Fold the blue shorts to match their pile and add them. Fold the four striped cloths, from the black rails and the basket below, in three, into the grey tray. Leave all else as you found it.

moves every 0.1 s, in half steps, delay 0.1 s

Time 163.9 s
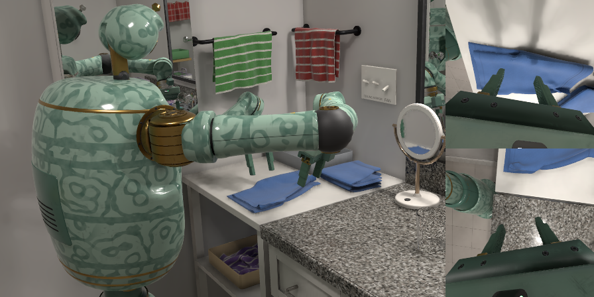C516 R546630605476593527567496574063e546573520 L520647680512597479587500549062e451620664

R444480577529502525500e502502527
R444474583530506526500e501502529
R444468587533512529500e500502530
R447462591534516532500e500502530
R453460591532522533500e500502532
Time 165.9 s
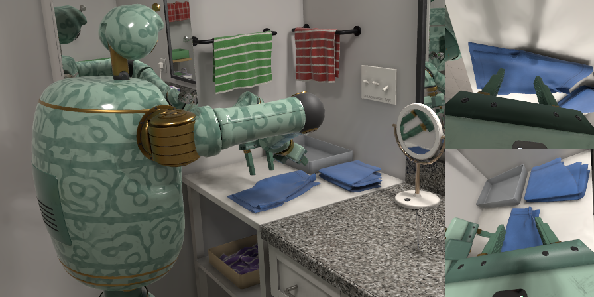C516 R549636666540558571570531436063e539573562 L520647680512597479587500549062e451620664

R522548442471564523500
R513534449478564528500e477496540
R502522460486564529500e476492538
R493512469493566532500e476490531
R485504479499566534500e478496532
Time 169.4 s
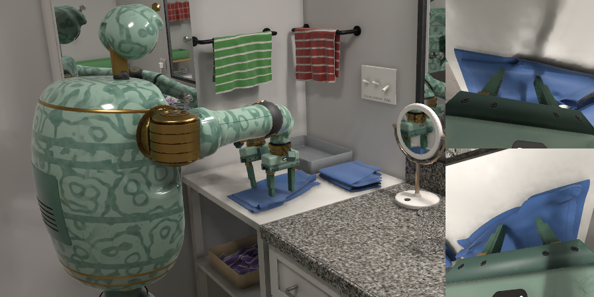C516 R534659656500600500413500451063e518582588 L520658680512597479587500549062e448623664

hold
R498498499500500500497
R498500499500500500509
hold
hold
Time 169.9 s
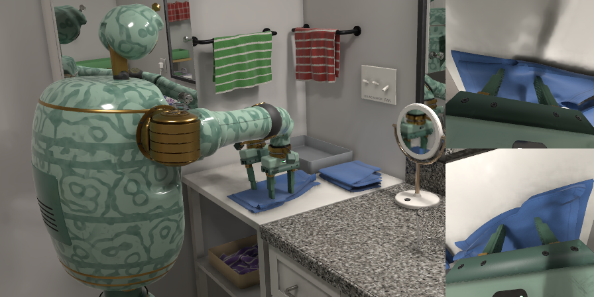C516 R534660656500600500413500451062e518583589 L520659680512597479587500549062e448623664

R500498500
hold
hold
R499500497 L498500499
R501502498 L499502497
R500502500
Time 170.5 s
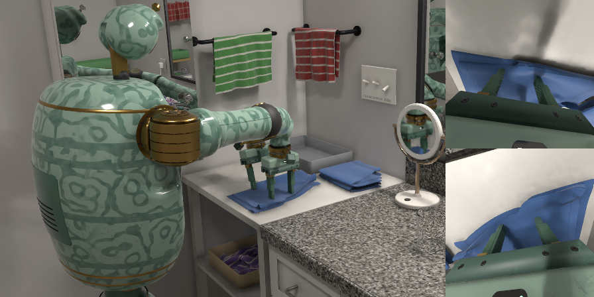C516 R534660656500600500413500451062e518583589 L520660680512597479587500549062e448623664

hold
hold
hold
R500500500 L500502500
R500502500 L500504500
L498502499
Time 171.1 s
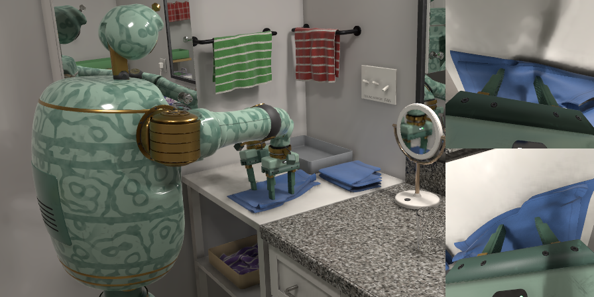C516 R534661656500600500413500451062e517584589 L520660680512597479587500549062e448623664

hold
hold
R498502499 L500504500
R499504497
L498504499
hold
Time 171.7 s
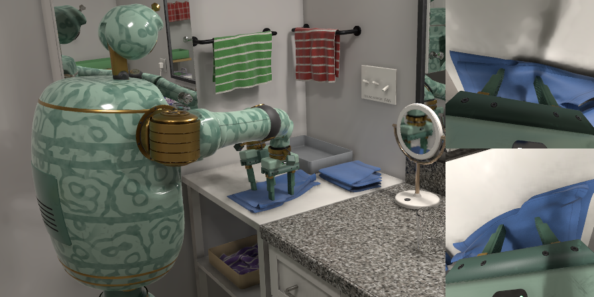C516 R534661656500600500413500451062e517584589 L520660680512597479587500549062e448623664

R500500500
hold
R500502500
R500504500
R500504500
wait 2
R500504500500500500495 L500504500499500502495
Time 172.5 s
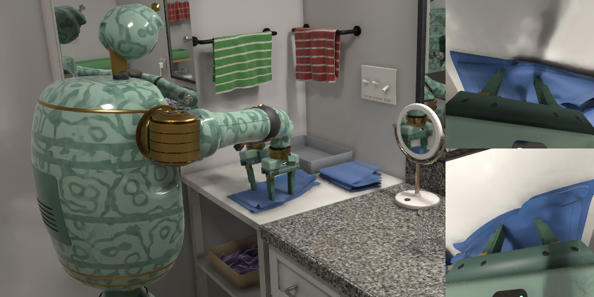C516 R534661656500600500413500451062e517585589 L520660680512597479587499549062e448623664

hold
hold
L498504499
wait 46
R500504500500500500495 L498504499500500500495
hold
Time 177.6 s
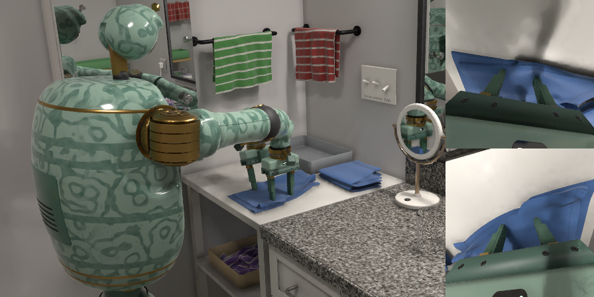C516 R534661656500600500413500451057e517585589 L520660680512597479587500549058e448623664

hold
hold
R500504500500500500495 L500504500499500502495
hold
hold
